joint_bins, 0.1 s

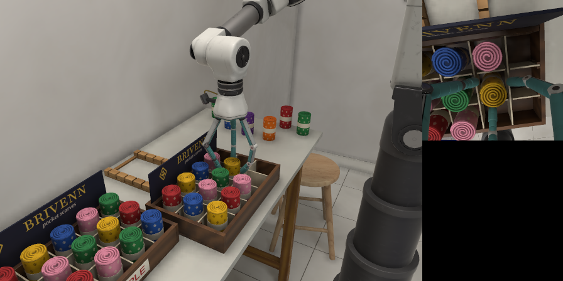R joints 78 26 -108 103 -107 72 29, 382 -18 73, -1 -2 -100, -60 -80 2, 54, tips 0 -33 199, 29 17 200, -29 17 200. Torso joints 492. Base. Camera 28 640 531, 48 -75 -46, -85 -53 -2

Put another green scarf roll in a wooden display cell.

129 128 129 130 129 129 128 78 128 128 128 128 128 128 128 128 128 128 128 128 128
